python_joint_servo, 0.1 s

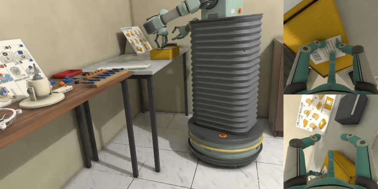R joints 23 17 -49 137 14 -121 -92, 494 -114 910, 92 -8 -38, -37 4 -93, 61, tips 0 -39 146, 34 19 147, -33 19 146. L joints 66 24 -69 108 115 -135 -35, 481 95 851, 13 4 -99, 93 33 13, 33, tips 0 23 147, 21 -10 147, -25 -8 147. Torso joints 324. Base. Camera -658 1530 1029, 67 -68 -30, -73 -68 -10
right.servo_j([0.393, 0.290, -0.855, 2.395, 0.239, -2.103, -1.614])
right.gripper.move(0.061)
right.move_thumb(0.000, -0.039, 0.146)
right.move_index(0.034, 0.019, 0.147)
right.move_middle(-0.033, 0.019, 0.146)
left.servo_j([1.153, 0.425, -1.203, 1.884, 1.999, -2.364, -0.614])
left.gripper.move(0.033)
left.move_thumb(0.000, 0.023, 0.147)
left.move_index(0.021, -0.010, 0.147)
left.move_middle(-0.025, -0.008, 0.147)
torso.move(0.324)
base.move(0.000, 0.000, 0.000)

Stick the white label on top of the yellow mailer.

right.servo_j([0.393, 0.283, -0.853, 2.395, 0.238, -2.113, -1.614])
right.move_middle(-0.033, 0.020, 0.146)
left.servo_j([1.163, 0.425, -1.262, 1.972, 2.021, -2.351, -0.513])
left.gripper.move(0.041)
left.move_thumb(0.000, 0.023, 0.146)
left.move_index(0.027, -0.018, 0.150)
left.move_middle(-0.023, -0.015, 0.148)
